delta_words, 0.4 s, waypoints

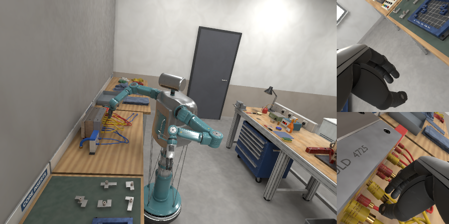R -487 839 1815, -17 98 -6, -14 4 99, 21, tips 15 25 124, 21 61 126, 4 61 126. L 99 752 1015, 0 100 0, -9 0 100, 28, tips 15 -25 124, 21 -69 125, 4 -69 125. Base. Camera 989, 5 36 93, 99 -14 0

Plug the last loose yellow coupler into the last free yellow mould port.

R right 0 close 8t500500500i500491500m500490500 L right 0 B500500500
